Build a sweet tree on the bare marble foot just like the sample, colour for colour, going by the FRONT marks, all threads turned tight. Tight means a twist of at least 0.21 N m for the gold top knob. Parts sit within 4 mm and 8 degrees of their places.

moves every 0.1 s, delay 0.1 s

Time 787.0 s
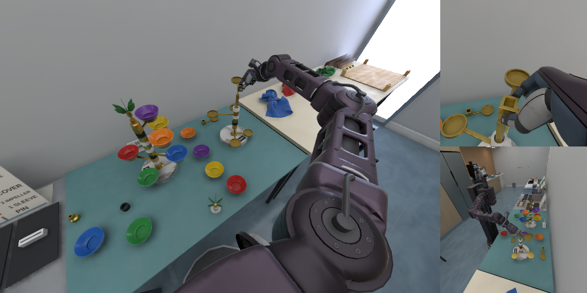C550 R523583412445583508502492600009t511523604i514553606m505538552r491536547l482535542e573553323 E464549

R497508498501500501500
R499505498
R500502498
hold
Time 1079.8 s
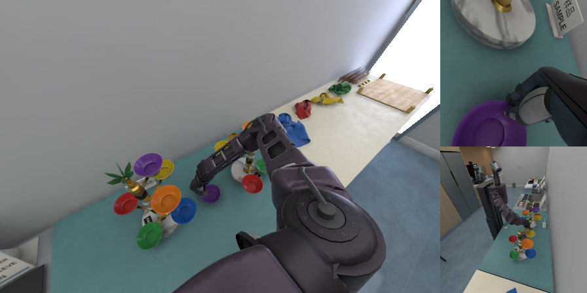C549 R479670324532594495407533516000t512534604i520541605m505542605r492534551l483533547e536576332 E464549

R500472500r500500498l500500498
R501461502
R503451504
R505443507t507534480r500501499l500501499
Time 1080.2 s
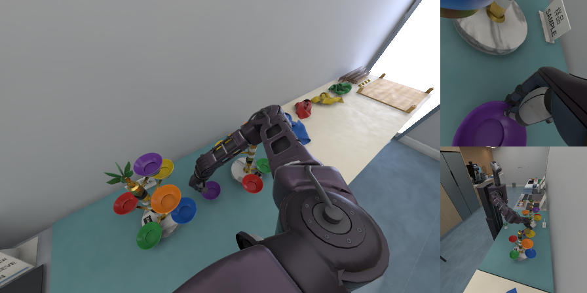C549 R479659324532595495407532516000t512533604i521540605m505542605r492533549l482533545e538569334 E464549

R506438510
R507435512e524459499
R508433513r499501499l500501499e525461495
R509432514e525463493
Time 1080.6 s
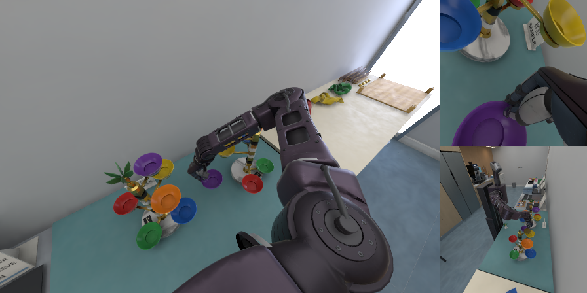C549 R481638328532595495407532516000t512533604i521540605m505542605r492534548l482534544e547556335 E464549

R509431514499500500500
R508432513
R508432514m498483489r500501499l500501500
R509435515
